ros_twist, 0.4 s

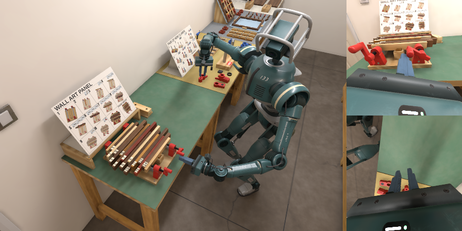R 331 -271 223, 0 0 -100, 97 -25 0, 18. L 644 236 82, 73 -69 0, -66 -69 -30, 0. Base. Camera 907 915 1059, -22 -70 -68, -95 30 1

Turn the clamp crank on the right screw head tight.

right_twist: {linear: {x: 0.000, y: 0.000, z: 0.000}, angular: {x: 0.00, y: 0.00, z: 0.00}}
right_gripper: {position: 0.018}
left_twist: {linear: {x: -0.037, y: -0.042, z: 0.071}, angular: {x: 0.00, y: 0.00, z: 0.00}}
left_gripper: {position: 0.000}
cmd_vel: {linear: {x: 0.000, y: 0.000}, angular: {z: 0.000}}
